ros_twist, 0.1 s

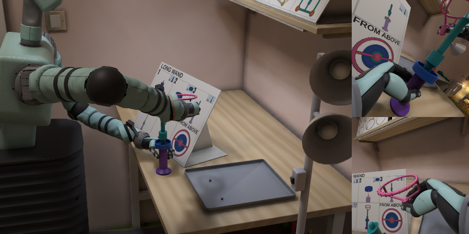R 520 -157 971, -4 81 -59, 100 8 5, 10, tips 14 28 104, 18 52 105, 3 50 105. L 457 -118 803, 0 -98 -17, -100 1 0, 22, tips 13 -21 104, 18 -55 105, 5 -56 105. Base. Camera 155 -1522 1555, 22 89 -39, 97 -24 0

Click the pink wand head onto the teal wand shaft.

right_twist: {linear: {x: -0.151, y: 0.079, z: 0.122}, angular: {x: 0.24, y: 0.06, z: 0.04}}
right_gripper: {position: 0.000}
right_thumb: {thumb_x: 0.000, thumb_y: 0.000, thumb_z: 0.000}
right_index: {index_x: 0.000, index_y: 0.000, index_z: 0.000}
right_middle: {middle_x: 0.000, middle_y: 0.000, middle_z: 0.000}
left_twist: {linear: {x: 0.000, y: 0.000, z: 0.000}, angular: {x: 0.00, y: 0.00, z: 0.00}}
left_gripper: {position: 0.007}
left_thumb: {thumb_x: 0.000, thumb_y: 0.000, thumb_z: 0.000}
left_index: {index_x: 0.000, index_y: 0.000, index_z: 0.000}
left_middle: {middle_x: 0.000, middle_y: 0.000, middle_z: 0.000}
cmd_vel: {linear: {x: 0.000, y: 0.000}, angular: {z: 0.00}}
